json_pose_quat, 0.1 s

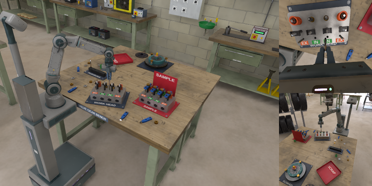R 374 -322 1192, -1 0 -100, 40 -92 0, 7. Base. Camera -781 -1297 2050, 72 42 -55, 54 -84 6
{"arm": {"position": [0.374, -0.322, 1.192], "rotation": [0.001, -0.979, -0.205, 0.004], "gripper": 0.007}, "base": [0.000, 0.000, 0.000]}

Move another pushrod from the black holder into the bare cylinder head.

{"arm": {"position": [0.374, -0.322, 1.180], "rotation": [0.000, -0.979, -0.205, 0.004], "gripper": 0.000}}
